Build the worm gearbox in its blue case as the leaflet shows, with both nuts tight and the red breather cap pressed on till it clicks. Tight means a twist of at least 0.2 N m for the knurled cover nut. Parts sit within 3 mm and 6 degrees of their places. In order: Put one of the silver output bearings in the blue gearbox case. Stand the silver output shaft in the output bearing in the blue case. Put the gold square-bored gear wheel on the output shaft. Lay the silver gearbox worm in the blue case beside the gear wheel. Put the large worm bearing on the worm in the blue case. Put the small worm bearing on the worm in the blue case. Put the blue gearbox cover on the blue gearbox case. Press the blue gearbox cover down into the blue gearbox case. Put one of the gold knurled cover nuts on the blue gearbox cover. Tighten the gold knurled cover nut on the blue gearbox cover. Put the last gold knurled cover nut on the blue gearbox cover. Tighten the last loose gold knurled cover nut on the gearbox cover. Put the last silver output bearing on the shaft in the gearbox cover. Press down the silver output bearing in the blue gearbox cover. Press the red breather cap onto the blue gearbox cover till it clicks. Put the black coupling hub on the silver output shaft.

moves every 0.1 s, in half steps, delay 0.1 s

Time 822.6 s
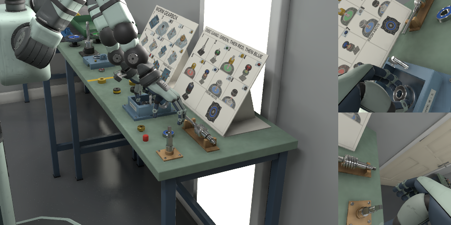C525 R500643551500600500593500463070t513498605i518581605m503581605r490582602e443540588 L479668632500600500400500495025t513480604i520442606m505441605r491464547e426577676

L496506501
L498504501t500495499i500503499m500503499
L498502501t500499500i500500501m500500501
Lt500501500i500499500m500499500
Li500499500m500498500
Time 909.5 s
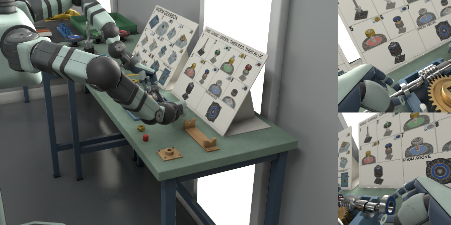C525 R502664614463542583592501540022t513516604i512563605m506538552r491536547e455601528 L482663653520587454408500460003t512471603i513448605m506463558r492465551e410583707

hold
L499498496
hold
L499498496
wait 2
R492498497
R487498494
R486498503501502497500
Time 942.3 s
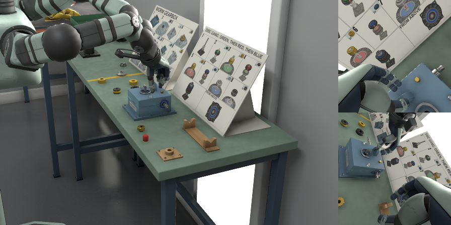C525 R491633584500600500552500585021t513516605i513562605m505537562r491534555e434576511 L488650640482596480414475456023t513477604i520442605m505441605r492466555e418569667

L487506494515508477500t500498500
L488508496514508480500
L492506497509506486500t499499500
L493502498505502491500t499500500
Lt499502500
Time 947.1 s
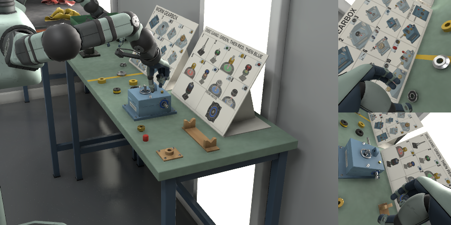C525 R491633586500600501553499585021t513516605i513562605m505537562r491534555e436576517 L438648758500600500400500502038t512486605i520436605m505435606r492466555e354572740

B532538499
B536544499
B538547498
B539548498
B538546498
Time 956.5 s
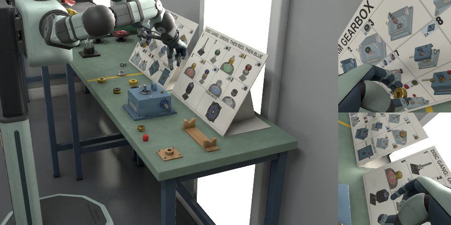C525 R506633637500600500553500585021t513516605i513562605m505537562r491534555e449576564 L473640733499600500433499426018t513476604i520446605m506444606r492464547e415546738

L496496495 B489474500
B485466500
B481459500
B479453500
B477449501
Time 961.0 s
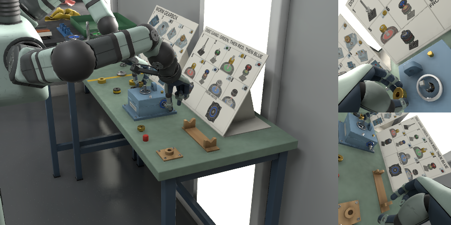C525 R504633549500600500553500585021t513516605i513562605m505537562r491534555e448576477 L474652643500600500433500425018t512476604i520447605m505444605r492463547e421553648

hold
hold
L498500501500524500500t502484495i499504499m500510497
L498500501500550500500
L497500503500572500500
L497500503498588501500
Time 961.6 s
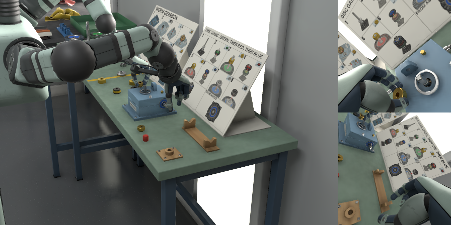C525 R504633549500600500553500585021t513516605i513562605m505537562r491534555e448576477 L473652643499600500413500451018t513476604i520447605m505445605r492463547e416552657

L499500503497594499500
L499500503499596498500e446532605
L499500503499596498500
L501500502499596498500
L501500502499598498500t498483495i499504499m500508497
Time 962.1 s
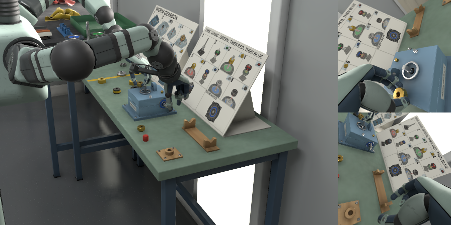C525 R504633549500600500553500585021t513516605i513562605m505537562r491534555e448576477 L473652643500600500407499536018t515477604i520447605m505446605r492463547e403558680

L501500504500598500500
L501500504500598500500
L501500504500596500500t496483495m500507497
L501500502500596500500
L503500501500596500500
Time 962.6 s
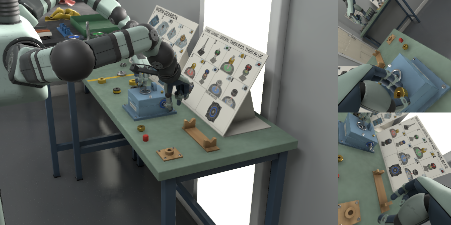C525 R504633549500600500553500585021t513516605i513562605m505537562r491534555e448576477 L473652644500600500471500596018t515476604i520447605m505445605r492463547e410564679

L503500501500596500500
L503500501500598500500
L502502499500598500500t495484495
L502502499500594500500t496488497i499505499m500507498
L499500498502578499500t499496499i500502499m500503499
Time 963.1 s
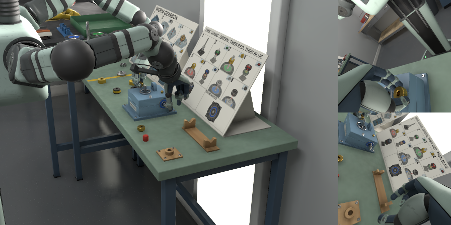C525 R504633549500600500553500585021t513516605i513562605m505537562r491534555e448576477 L473652644500600499556500583018t515475604i520446605m505444605r492463547e425570663

L499500498503558501500t500501500i500500499m500501500
L499502498501538502500t500501500i500499500m500500499
L499502498500520500500t499501500m500499500
L498500501502508499500t499501500i499499500
L496498501t500503500i499498500m500496500
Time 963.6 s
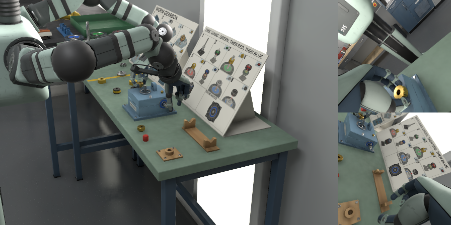C525 R505633549500600500553500585021t513516605i513562605m505537562r491534555e448576477 L473653644500600500579500561022t516478605i521443605m505443605r492463547e430572656

Lt500504500i499497500m500496500
Li500497500
L496498501500496500500t499502500r500501502
L496498501500478500500t498501500r500501504
L496498501498454501500r500501504
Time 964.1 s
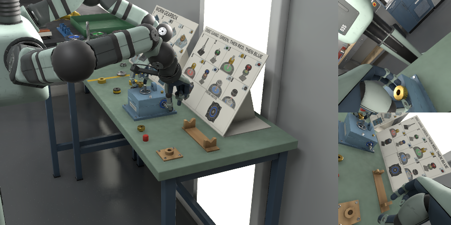C525 R505633549500600500553500585021t513516605i513562605m505537562r491534555e448576477 L473652644500600500575500566030t515482605i520440605m505439605r492464549e429572657

L496500501498428501500t498500500r500501505
L496500501500410500500r500501504
L496498501500402500500r500501504e444478571
L496498500499402498500
L496498501499402498500
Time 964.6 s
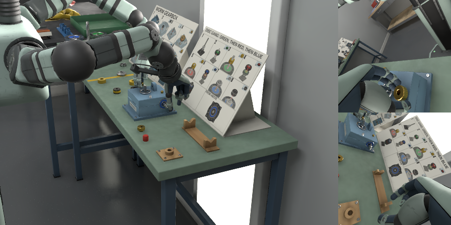C525 R504633549500600500553500585021t513516605i513562605m505537562r491534555e448576477 L473653644500600500504500600030t513482605i520439605m505439605r492466555e416566674

L500498500499402498500
L500498500500402500500
L498498501500402500500e457488528
L498498501500402500500
L498498501499402498500
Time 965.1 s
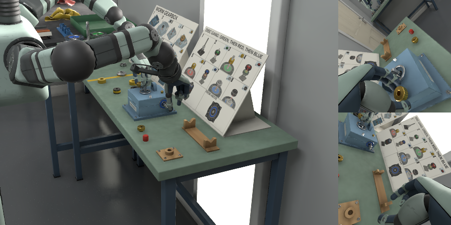C525 R504633549500600500553500585021t513516605i513562605m505537562r491534555e448576477 L473653644499600500422499563030t513482605i520439605m505439605r492466556e403561683

L500498500499402498500
L500500500500402500500
L499500498500402500500
L499500498500404500500
L500498500502404499500e563486398
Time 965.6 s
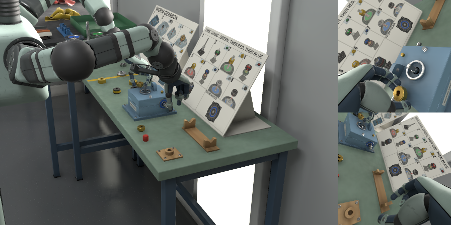C525 R505633549500600500553500585021t513516605i513562605m505537562r491534555e448576477 L473653644499600499402499478030t513482605i520439605m505439605r492466556e411553667

L498498501502404499500t500498500i500501500m500502500
L498500501500418500500t500495500i500505500m500505500
L498500501500436500500t500494500m500505500
L496500501500458500500t500495500i500505500m500505500
L496500501500478500500t500497499i500501500m500501499
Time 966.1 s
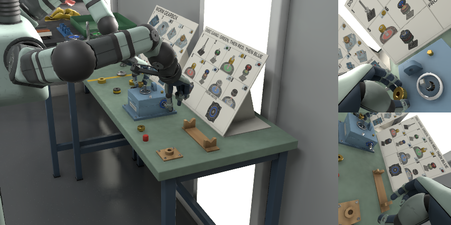C525 R505633549500600500553500585021t513516605i513562605m505537562r491534555e448576477 L473652644500600500437500422022t512478605i520444605m505444606r492466556e422554648

L496500501500490500500t501491497i499503499m500504498r500500498
Lt502484495i499505498m500506497
Lt501486496r500500497
Lt501490497i499504499m500505498
Lr500500498
Lr500500498
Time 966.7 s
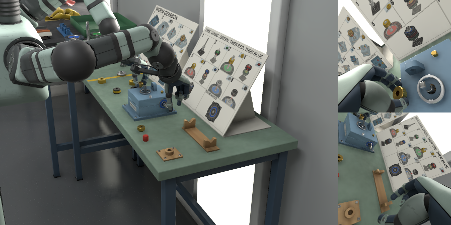C525 R505633549500600500553500585021t513516605i513562605m505537562r491534555e448576477 L473652644500600500440500420020t513477604i520445605m505444605r492466552e422555647

Lr500500498
L497498503
Lt500490498r500500498
hold
Lt500488497r500500498
Lt501486496i500505498m500506498r500499498
L497498503500510500500t501484495i499506498
L497498503500532500500t501483495i499507498m499508498
L497498503500558500500r499499499
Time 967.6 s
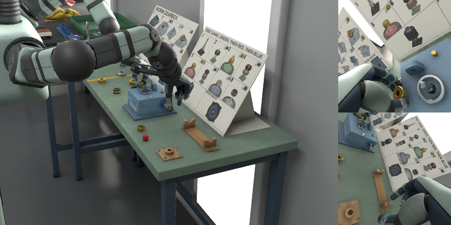C525 R505633549500600500553500585021t513516605i513562605m505537562r491534555e448576477 L473652644500600500435500424019t513477604i520445604m505445605r492465547e421554650

L497500503500582500500
L497498503499594498500
L499498503499596498500
L499498503499596498500t498484495e444532604
L499498503499598498500
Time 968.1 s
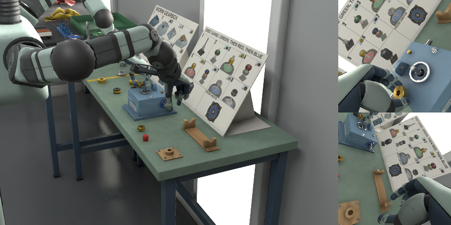C525 R504633549500600500553500585021t513516605i513562605m505537562r491534555e448576477 L473653644499600500400499491018t515477604i520445605m504446605r491464547e407555674

L499498503499600498500
L500498500499602498500
L500498500499602498500
L499498503499602498500
L499498503500600500500
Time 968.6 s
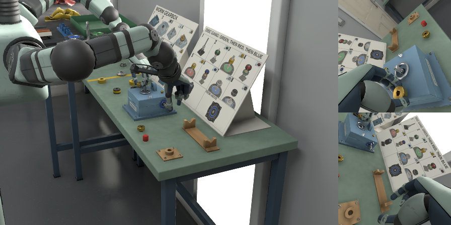C525 R504633549500600500553500585021t513516605i513562605m505537562r491534555e448576477 L473653644500600500433500574019t514476604i520445605m504446605r491464547e405562682

L498498501500600500500t497484495
L498498501500600500500
L498498501500602500500
L498498501500602500500
L498498501500600500500
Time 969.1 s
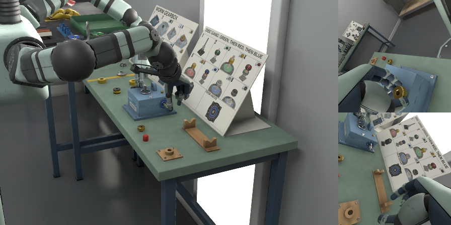C525 R505633549500600500553500585021t513516605i513562605m505537562r491534555e448576477 L473653644500600500519500598018t513476604i520445605m504445605r491464547e420568669

L497498499500594500500t499491498i500505499m501505498
L497498499500576500500t500499500i500501500m500501500
L497498499500554500500t501500500i500499500m500499500
L496498501500532500500t500500499
L496500501500508500500t500501500i500499500m500499500
